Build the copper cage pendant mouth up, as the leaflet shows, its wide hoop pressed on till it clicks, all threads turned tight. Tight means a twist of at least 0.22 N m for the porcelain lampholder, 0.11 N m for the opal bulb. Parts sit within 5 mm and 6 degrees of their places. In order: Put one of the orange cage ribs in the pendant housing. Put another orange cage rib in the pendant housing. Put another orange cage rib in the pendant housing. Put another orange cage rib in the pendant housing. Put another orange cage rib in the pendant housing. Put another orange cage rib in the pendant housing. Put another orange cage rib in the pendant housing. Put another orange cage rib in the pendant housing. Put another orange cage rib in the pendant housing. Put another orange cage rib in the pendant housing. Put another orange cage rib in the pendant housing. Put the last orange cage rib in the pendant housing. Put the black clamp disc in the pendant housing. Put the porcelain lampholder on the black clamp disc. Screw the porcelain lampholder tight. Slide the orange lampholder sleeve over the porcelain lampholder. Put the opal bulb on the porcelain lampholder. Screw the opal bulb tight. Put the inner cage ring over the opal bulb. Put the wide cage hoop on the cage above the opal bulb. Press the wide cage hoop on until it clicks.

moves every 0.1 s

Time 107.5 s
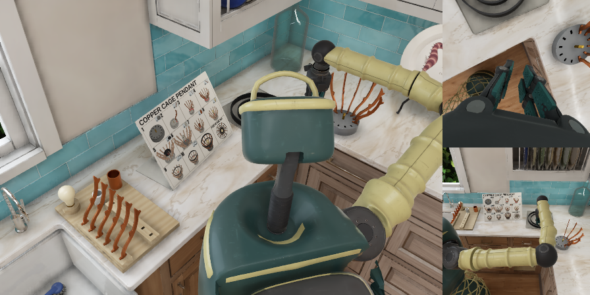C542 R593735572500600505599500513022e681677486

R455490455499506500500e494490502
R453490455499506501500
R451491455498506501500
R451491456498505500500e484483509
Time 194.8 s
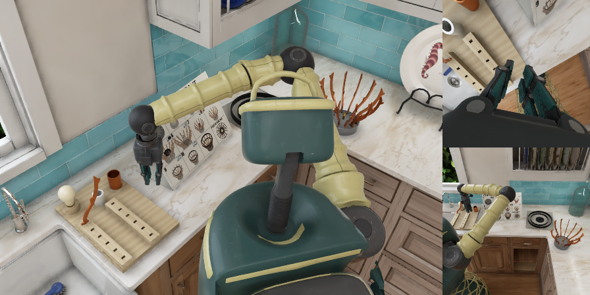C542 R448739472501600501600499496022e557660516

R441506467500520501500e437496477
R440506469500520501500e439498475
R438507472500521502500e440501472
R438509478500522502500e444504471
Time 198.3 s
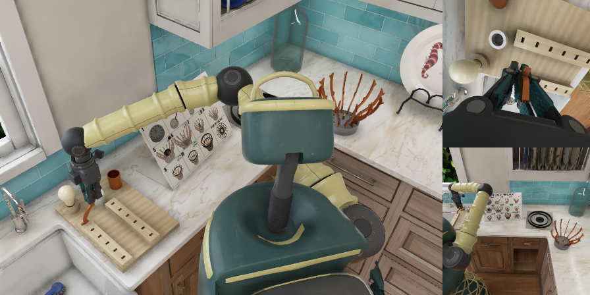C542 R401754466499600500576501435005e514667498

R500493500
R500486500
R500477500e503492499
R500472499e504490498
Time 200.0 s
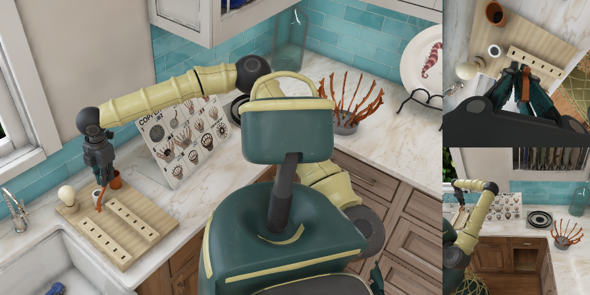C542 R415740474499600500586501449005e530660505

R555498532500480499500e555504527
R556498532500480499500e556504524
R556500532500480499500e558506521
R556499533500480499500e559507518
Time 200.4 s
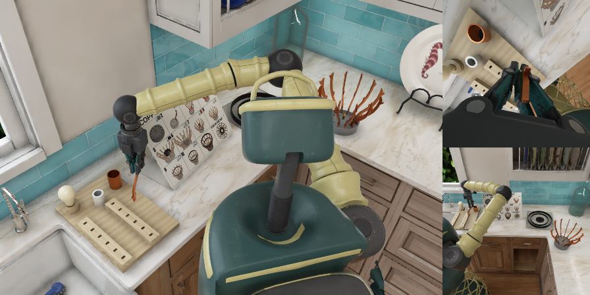C542 R438740489499600500597501477005e555662517

R557500533500480499500e559508515
R558499533501479499500e559508512
R557499533501479499500e560511510
R556499532500480499500e559511506
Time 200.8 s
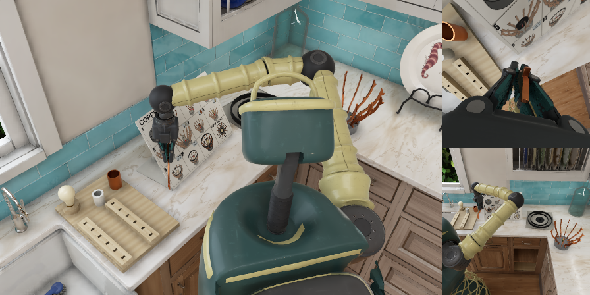C542 R460739502499600501600501504005e582666523

R556500533500480499500e559511503
R556500533500480499500e559512500
R556500532501479499500e558513497
R556500532501479499500e557514494
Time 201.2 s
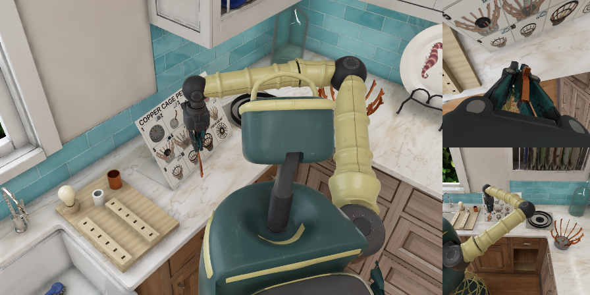C542 R487739518498600501593501538005e608672523

R556500533500480499500e557513491
R556500533500480499500e555514489
R556500533501480500500e552516487
R556500532501480500500e551514484
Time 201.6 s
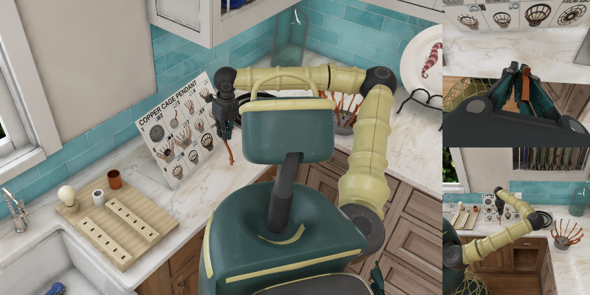C542 R511740533498600502577501564005e632678519

R556500532500480500500e548513482
R556500533500479500500e545513481
R556500533501479499500e541514481
R556500532501480499500e537513481
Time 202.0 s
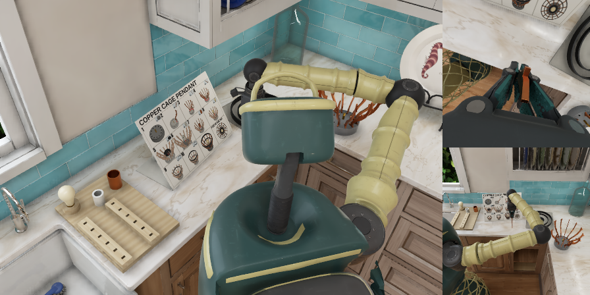C542 R535740548497600501554501584005e652685512

R555500532500480500500e535511480
R556500532500480500500e532510480
R556500532501480500500e529512481
R555500532501480500500e526512482
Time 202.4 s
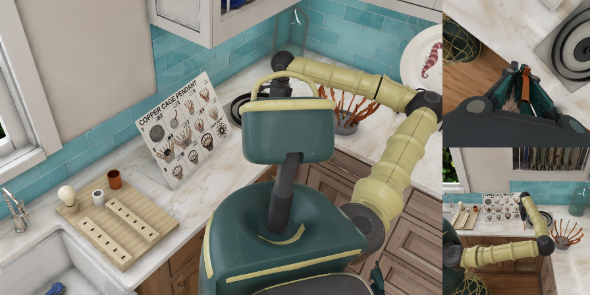C542 R559740562496600500526501596005e667690503

R555501532501480500500e522511484
R555501532500480500500e519508485
R555501532500480500500e515505487
R555501532501480500500e513506489
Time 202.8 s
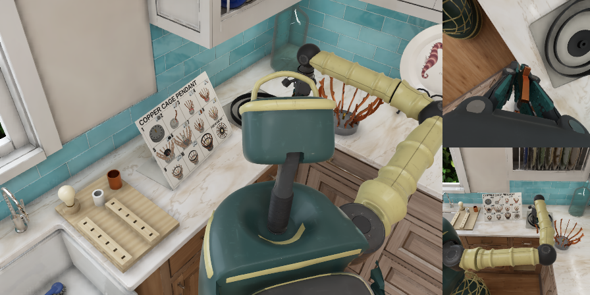C542 R584741577495600499496501600005e675694497

R556502531501481500500e511507491
R554502530501481500500e508505493
R548503528501482500500e504505497
R542503524501485499500e502504499
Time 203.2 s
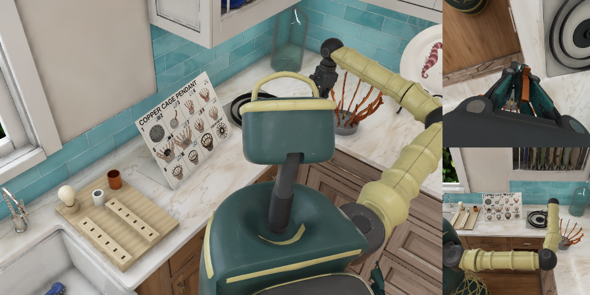C542 R604742589494600498471500596005e679697494

R534505518501489499500
R525507513500491499500
R514508508
R505508504501498500500
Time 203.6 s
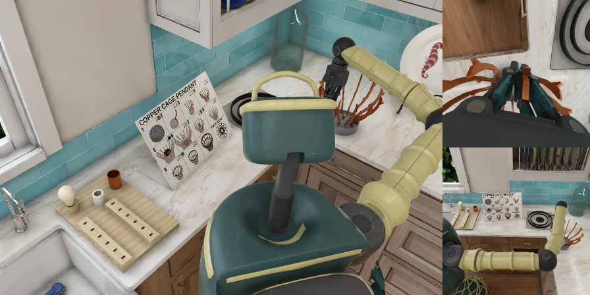C542 R618745597495600497456500590005e679698493

R500505501501499500500
hold
hold
hold
hold
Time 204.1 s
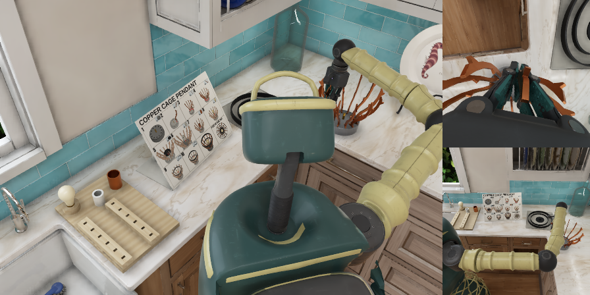C542 R619747597495600498455500589005e680698493

hold
R499498499
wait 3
R500500499
R500502499
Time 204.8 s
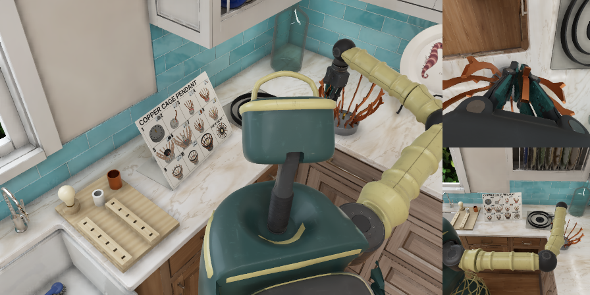C542 R619747597495600498455500589005e680698493

R500503499
R500504499
R499504500
R499504500
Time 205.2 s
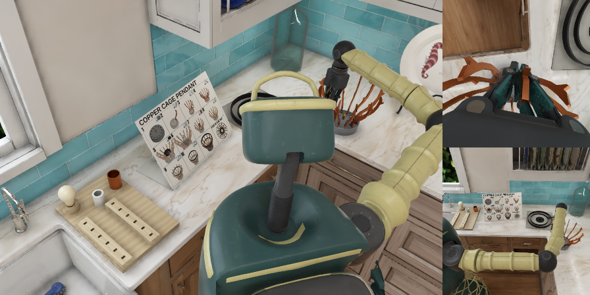C542 R619749597495600498455500589005e680698493

R499504499
R499504499
R499504499
R499504500
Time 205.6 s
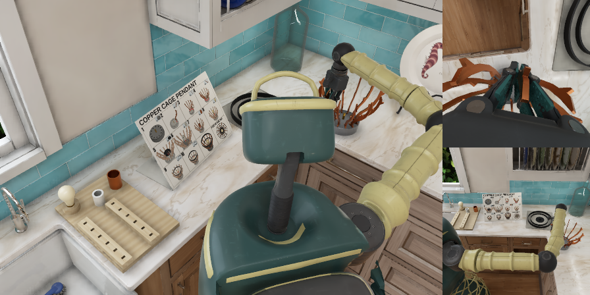C542 R619751597495600498455500589005e680699493

R499504500
R499504499
R500504499
R500504499e500504501
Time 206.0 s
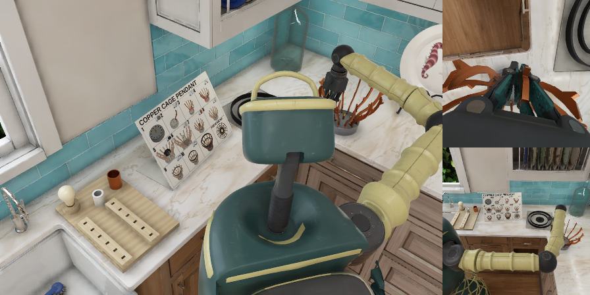C542 R619753597495600498455500589005e680700493

R499503500e500506501
Re500502500
hold
hold
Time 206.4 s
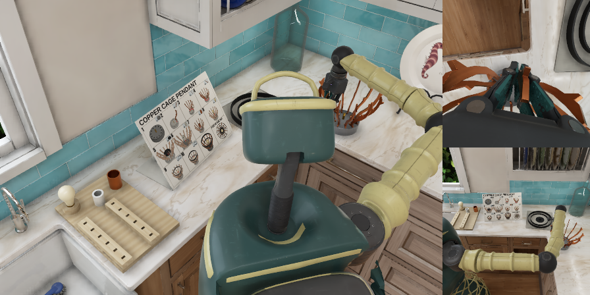C542 R619754597495600498455500589005e680701493

hold
R500499499500500500528
hold
hold
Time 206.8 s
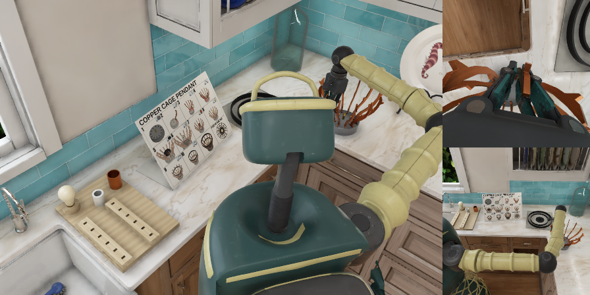C542 R619754597495600498455500589020e680701493

hold
hold
R499500500
hold
hold
R499499499
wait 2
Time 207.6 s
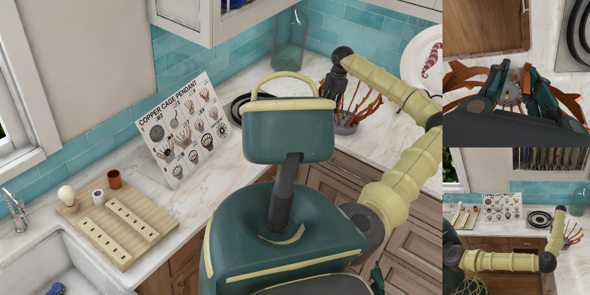C542 R619754597495600498455500589034e680701493

R503494502
R508487504
R513475507
R516464509500499499500
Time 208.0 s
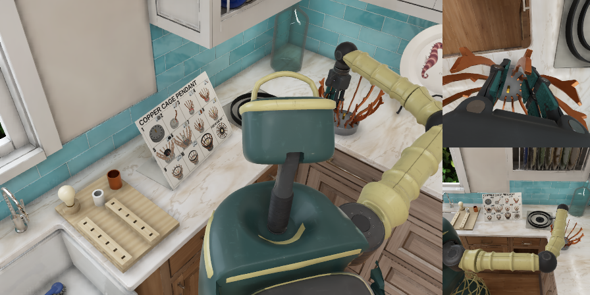C542 R622749599495600498455500589034e680699493

R511455510e493487504
R501452509500500499518e489486508
R487458509e484485512
R474466510501500499500e480485516
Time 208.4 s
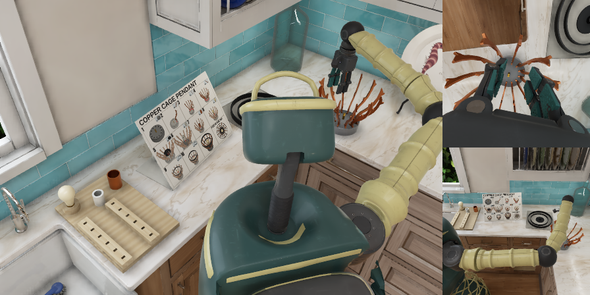C542 R624730603495600498455500589053e675692496

R459480512e475489520
R449493514501501498500e469492525
R443509516e466497526
R441520517e465501526
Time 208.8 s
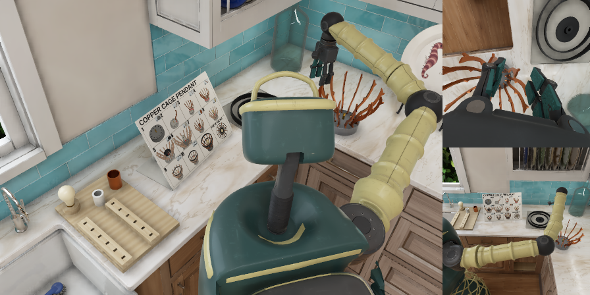C542 R603726609497600499455500590052e662689506

R444529518501500499500e465506525
R447534519e464509524
R449539519e463514524
R451541519501499500500e462516523
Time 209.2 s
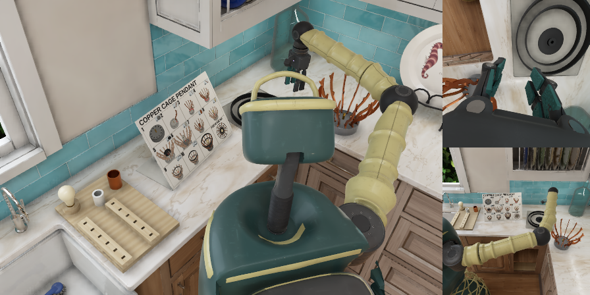C542 R580740617498600499455500590052e646693516

R454543520501499499500e461517520
R455543520501499499500e458519520
R458543519e460519516
R462542517502499500500e462519515
